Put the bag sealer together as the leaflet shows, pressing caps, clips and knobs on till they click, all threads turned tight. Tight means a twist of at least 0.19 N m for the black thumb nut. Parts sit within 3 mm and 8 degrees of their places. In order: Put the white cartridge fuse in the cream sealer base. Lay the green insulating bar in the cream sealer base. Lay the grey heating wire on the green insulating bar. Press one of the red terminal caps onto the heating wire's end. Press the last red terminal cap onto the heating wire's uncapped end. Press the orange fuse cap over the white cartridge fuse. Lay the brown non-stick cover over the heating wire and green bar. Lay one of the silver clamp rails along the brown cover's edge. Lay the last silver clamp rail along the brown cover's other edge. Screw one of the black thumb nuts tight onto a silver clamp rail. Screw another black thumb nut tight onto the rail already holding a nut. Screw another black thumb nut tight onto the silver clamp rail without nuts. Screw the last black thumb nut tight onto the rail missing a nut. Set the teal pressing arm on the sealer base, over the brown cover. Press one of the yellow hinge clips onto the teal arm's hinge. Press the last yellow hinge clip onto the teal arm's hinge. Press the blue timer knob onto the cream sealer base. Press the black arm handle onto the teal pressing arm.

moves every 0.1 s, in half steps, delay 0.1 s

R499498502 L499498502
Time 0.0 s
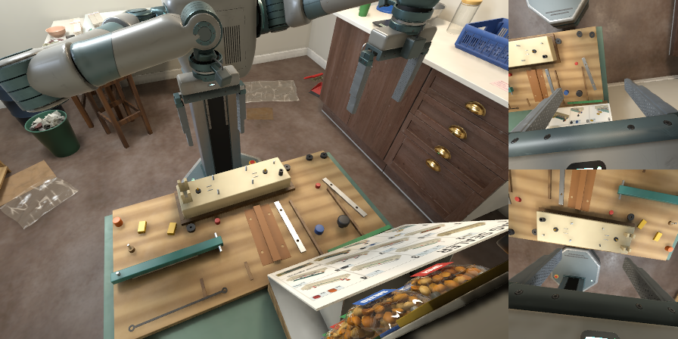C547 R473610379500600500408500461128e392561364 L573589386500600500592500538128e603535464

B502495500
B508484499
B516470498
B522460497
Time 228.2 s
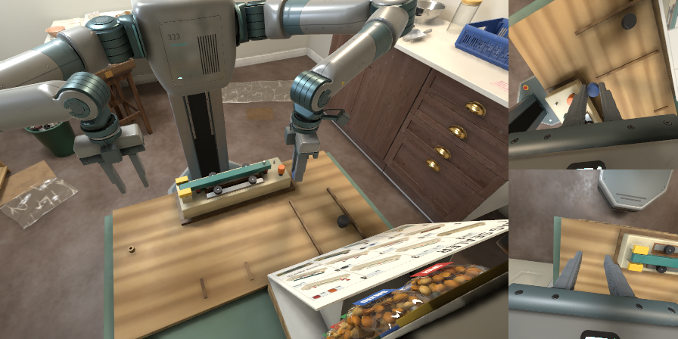C547 R419631353501600500593499537046e335576357 L528639374501600499509498400025e586550434

R497498500 L436494614e503486510
L450504592e500498500
L471526555e500512493
L486546527
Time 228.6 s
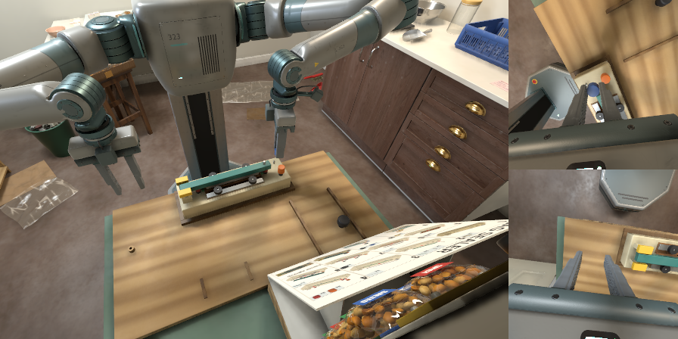C547 R418631352500600500593500537046e334576357 L516637394501600499509499400025e587547436

L496548509
L499538502
L500524500
L499518502
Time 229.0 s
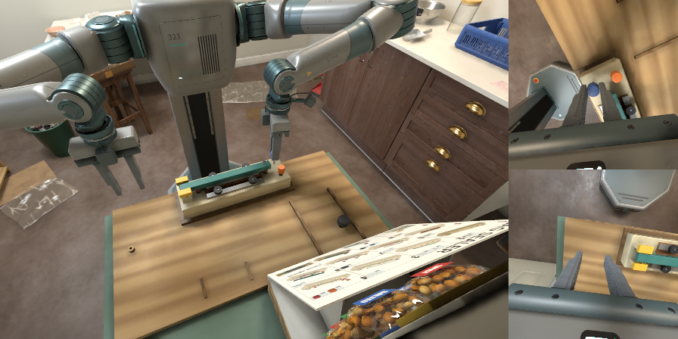C547 R418631352500600500593500537046e334576357 L514645397500600500509500400025e586551434

R500498503 L500512503
L500510503
hold
hold
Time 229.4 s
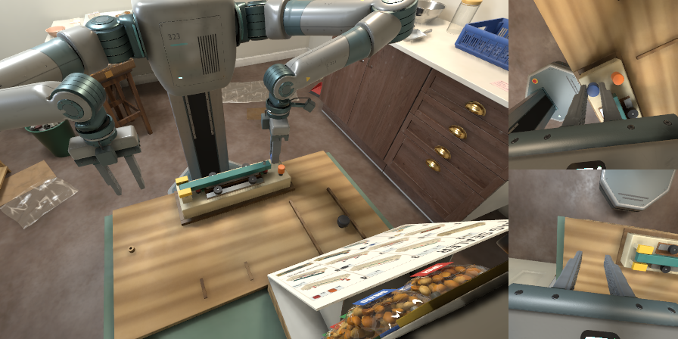C547 R418631352500600500593500537046e334576357 L514648397500600500509500400025e586553434

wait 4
L502500501
hold
hold
hold
L500500503
L500502503
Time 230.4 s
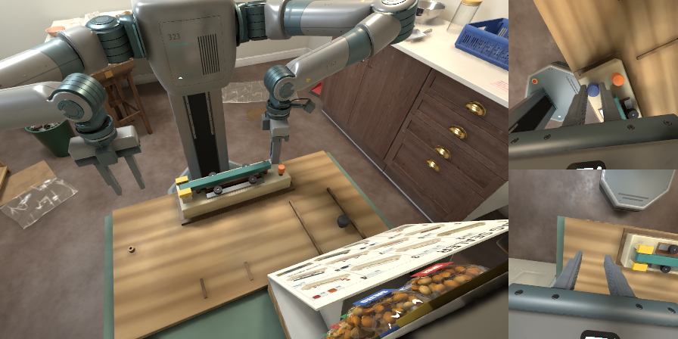C547 R418631352500600500593500537046e334576357 L515648397500600500509500400025e587554434

L500506503
L500510503
L500516503
L500518503
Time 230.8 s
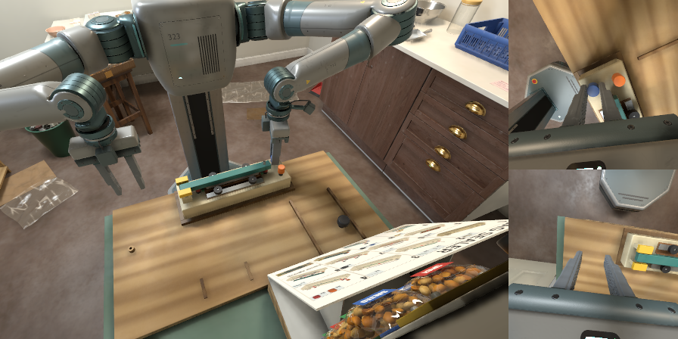C547 R418631352500600500593500537046e334576357 L515650398500600500509500400025e587555434

hold
L500506503
hold
hold
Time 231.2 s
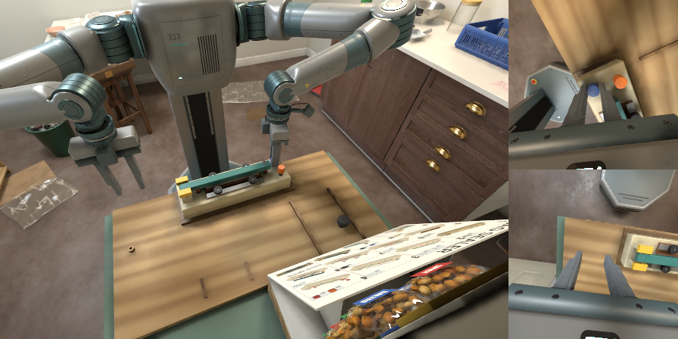C547 R418631352500600500593500537046e334576357 L515652398500600500509500400025e587556433

hold
L500508503
L500518503
L500524503
L500528503
hold
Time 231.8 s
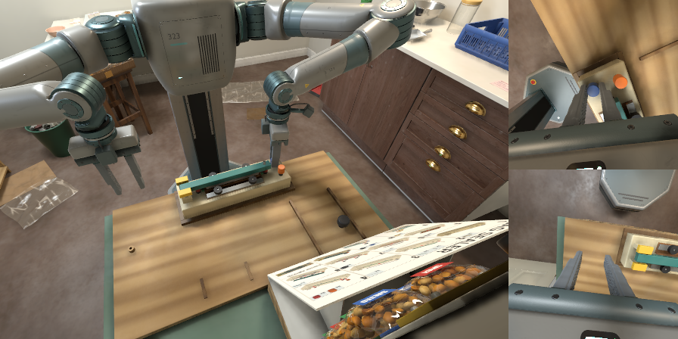C547 R418631352500600500593500537046e334576357 L515652398500600499509499400025e587557433

hold
L500514503
L500502503
L500496503
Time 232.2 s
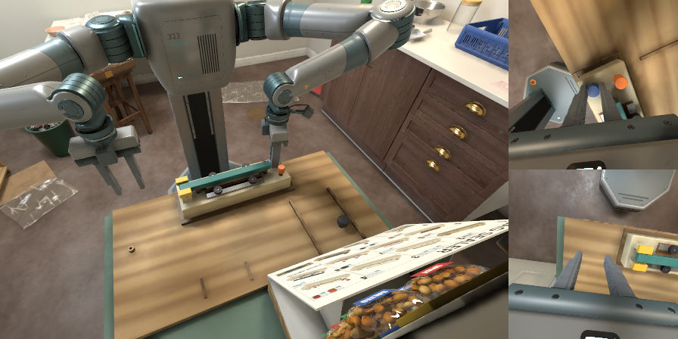C547 R418632352500600500593500537046e334576357 L515653397500600500509500400025e587557433

L500490503
hold
hold
hold
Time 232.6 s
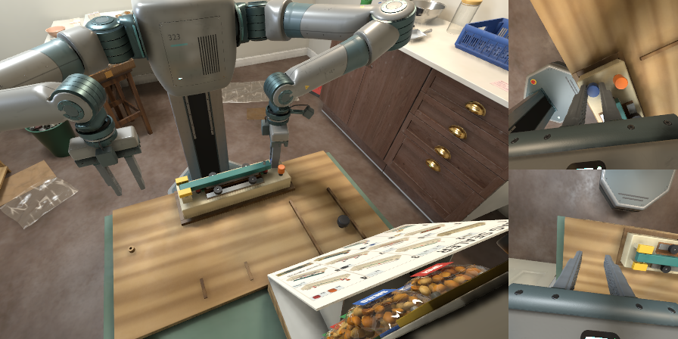C547 R418631352500600500593500537046e334576357 L515653397500600500509500400025e587557433

hold
L500490503500500500511
hold
hold
hold
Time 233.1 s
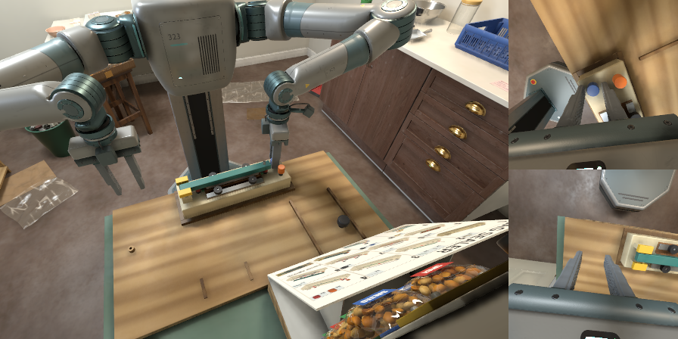C547 R418631352500600500593500537046e334576357 L515651397500600499509499400036e587557433

L502498501
L500484503e499488502
L500466503e500474507
L502448501e499464512
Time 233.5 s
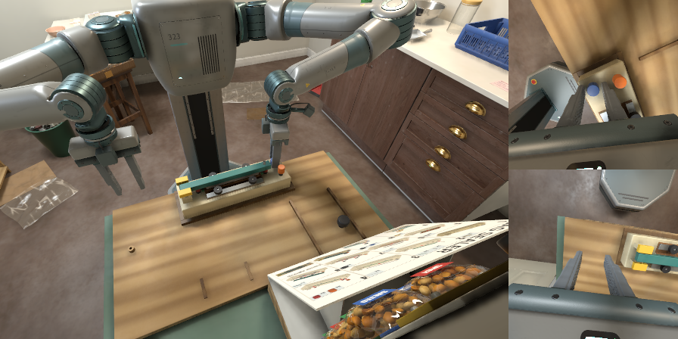C547 R418631352500600500593500537046e334576357 L515651397500600500509500400036e587556433

L506442495500500500512e501464516
L527450472
L551466448
L579480423
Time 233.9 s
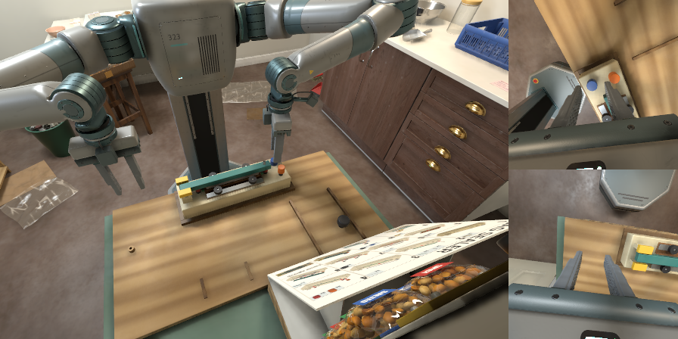C547 R418631352500600500593500537046e334576357 L516642396500600500509500400048e587550436

L595488408e511510513
L603492399e507512505
L606496396e501512496
L604502395e494520484
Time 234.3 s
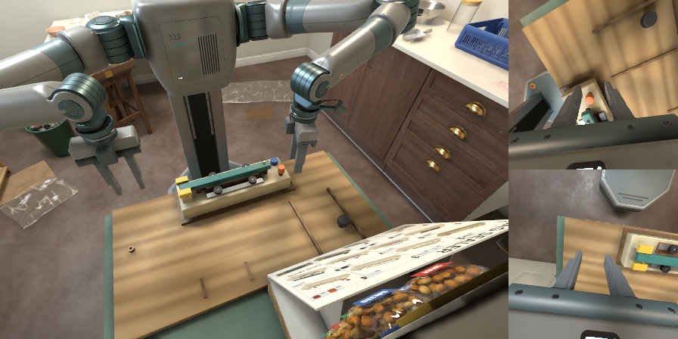C547 R418631352500600500593500537046e334576357 L532639380499600501509501400048e589551439

L604508395e488526472
L604518395e482530463
L602528398e476538454
L584548415e475544453
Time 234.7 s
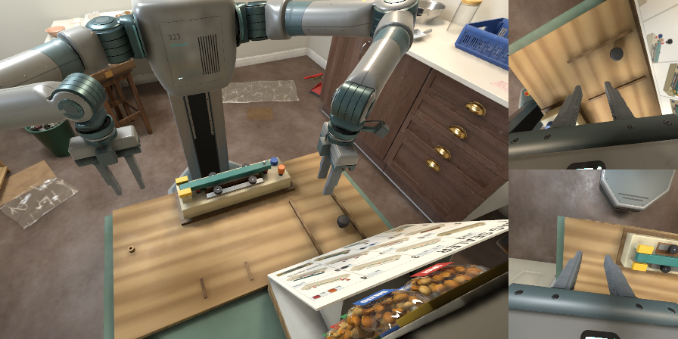C547 R418631352500600500593500537046e334576357 L550640361499600501509501400048e588555435

L563564435
L537566462
L517556483
L502532497
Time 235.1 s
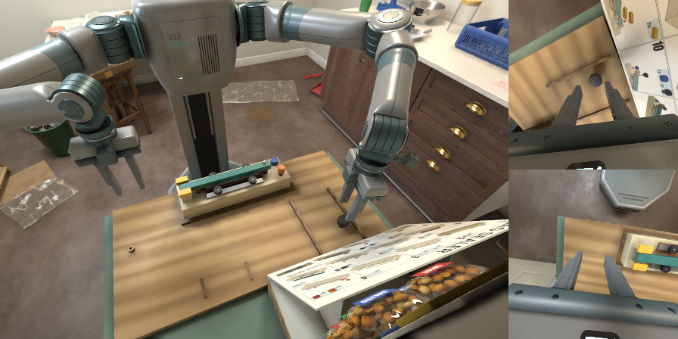C547 R418631352500600500593500537046e334576357 L563650348499600501509501400048e584563428

L499514502
hold
hold
hold
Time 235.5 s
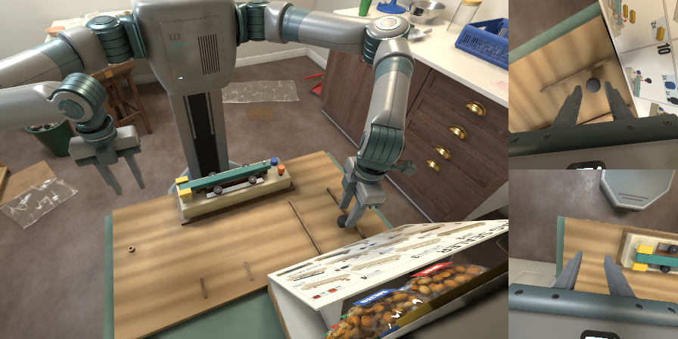C547 R418631352500600500593500537046e334576357 L564655347500600500509500400048e584565428

L499510502
L499522502
L499534502
L500536500
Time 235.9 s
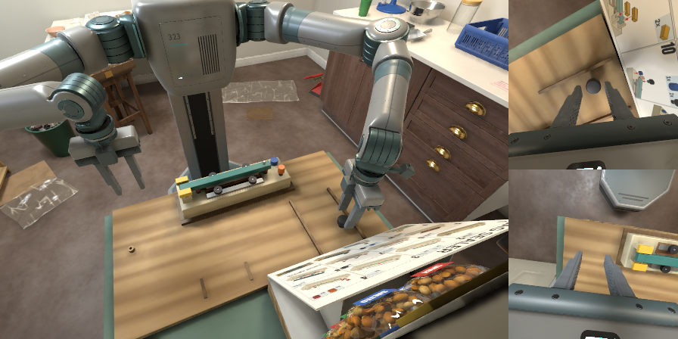C547 R418631352500600500593500537046e334576357 L564657347500600500509500400048e584566427

L499532502
L500524503e495512494
L500512503
L500504503500500500460
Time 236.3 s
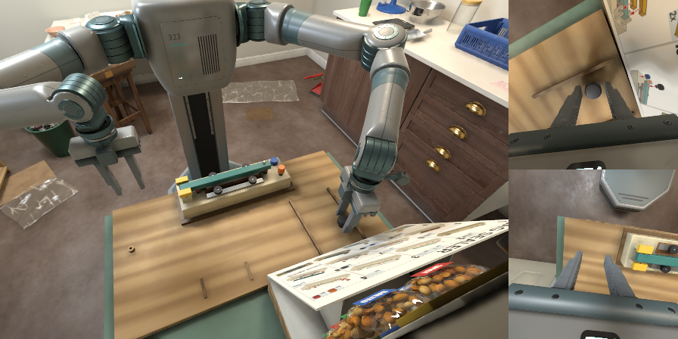C547 R418631352500600500593500537046e334576357 L564663347500600500509500400048e584570427

L499498502500500500460
L499498502500500500464
hold
L500496503
L500484503
